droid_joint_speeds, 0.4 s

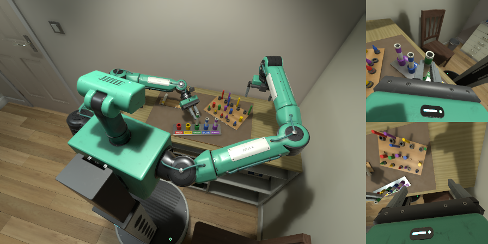R joints 113 53 -104 80 -77 97 -164, 649 -412 282, -1 0 -100, 18 -98 -1, 110. L joints 80 19 -93 88 -36 55 -80, 491 -131 134, -51 -74 -44, -83 56 0, 17. Torso joints 648. Base. Camera -183 -379 1044, 53 27 -80, 44 -90 -1

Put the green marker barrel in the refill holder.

[0.00, 0.00, 0.00, 0.00, 0.00, 0.00, 0.00, 0.00, -0.02, -0.02, -0.01, -0.01, -0.02, -0.02, -0.02, 0.88, 0.000, 0.000, 0.000, 0.000]
